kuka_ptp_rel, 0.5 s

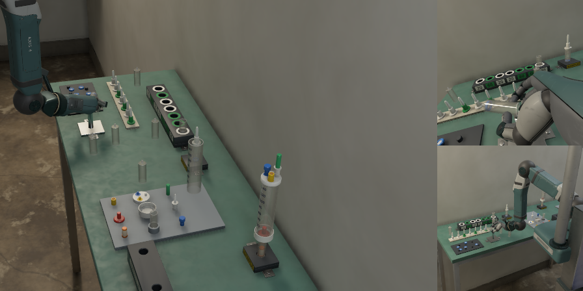R joints -30 60 124 -67 68, 505 303 74, 25 79 -56, 95 -30 0, 7, tips 18 31 106, 18 62 108, 6 44 65. Torso joints 771. Base. Camera 497 -1267 980, 21 81 -56, 98 -21 6

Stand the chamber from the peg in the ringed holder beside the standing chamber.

PTP_REL {A1 -0.52, A2 0.24, A3 -1.17, A4 1.03, A5 0.04}
GRIP(3.9)
